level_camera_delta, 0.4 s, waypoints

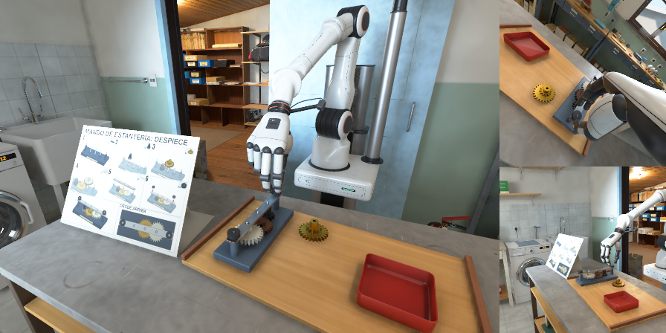R 73 325 660, 1 100 -1, -38 0 -93, 37, tips 22 38 176, 33 96 177, 9 97 177, -14 57 93, -30 55 84. Base. Camera 1306, -1 38 92, 100 2 0

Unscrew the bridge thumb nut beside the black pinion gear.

R499517501500500500502t499498501i500501500m501500500r499500500l500500501 B500500500
